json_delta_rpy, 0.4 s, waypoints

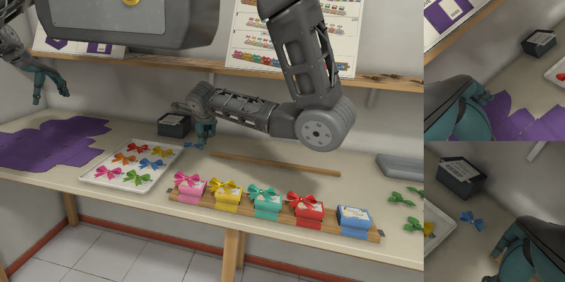R 295 -38 76, -1 -2 -100, 99 17 -1, 19, tips 15 23 124, 16 70 125, 6 44 74, -10 40 66. L 144 475 207, 1 -1 -100, -100 2 -1, 96, tips 15 12 123, 21 -106 124, 4 -106 125, -13 -107 122. Base. Camera -491 -363 476, 85 32 -41, 37 -93 5

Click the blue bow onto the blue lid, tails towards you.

{"right": {"position": {"x": 75.4, "y": 55.4, "z": -21.8}, "rotation": {"roll": 0.5, "pitch": -0.9, "yaw": 1.7}, "grip": 0.19, "thumb": {"thumb_x": -0.1, "thumb_y": 0.1, "thumb_z": -0.3}, "index": {"index_x": -0.1, "index_y": -0.3, "index_z": -0.4}, "middle": {"middle_x": 0.0, "middle_y": -0.3, "middle_z": 0.7}, "ring": {"ring_x": 0.0, "ring_y": 0.9, "ring_z": 0.2}}, "left": {"position": {"x": 0.1, "y": -0.1, "z": 0.0}, "rotation": {"roll": -0.1, "pitch": 0.0, "yaw": 0.0}}, "base": {"forward": 0.1, "left": 0.0, "turn_left": 0.0}}
